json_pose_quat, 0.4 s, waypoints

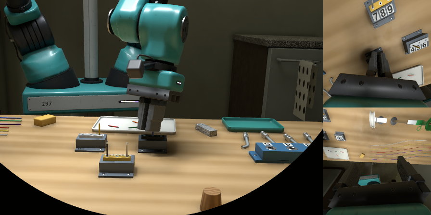R 643 -309 1145, 0 0 -100, 0 -100 0, 94. L 729 49 874, 17 -18 -97, -74 -67 -1, 8. Camera 1346 -107 1067, -93 27 -24, 27 96 3
{"right": {"position": [0.643, -0.309, 1.145], "rotation": [0.000, 1.000, 0.000, 0.000], "gripper": 0.094}, "left": {"position": [0.729, 0.049, 0.874], "rotation": [0.049, 0.905, -0.405, 0.117], "gripper": 0.008}}

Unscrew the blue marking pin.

{"left": {"position": [0.723, 0.045, 0.874], "rotation": [0.084, 0.739, -0.661, 0.093], "gripper": 0.009}}
